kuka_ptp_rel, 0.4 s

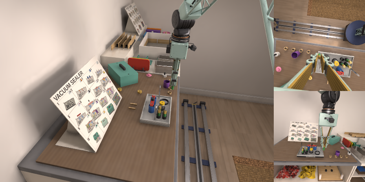R joints 64 33 97 -1 49 115, 374 -708 153, 0 -2 -100, -2 100 -2, 13. Torso joints 69. Base. Camera 387 225 674, 17 -82 -55, -97 -22 2

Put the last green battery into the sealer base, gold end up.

PTP_REL {A1 -4.76, A2 -5.62, A3 11.37, A4 0.03, A5 -5.74, A6 4.73}
GRIP(10.2)
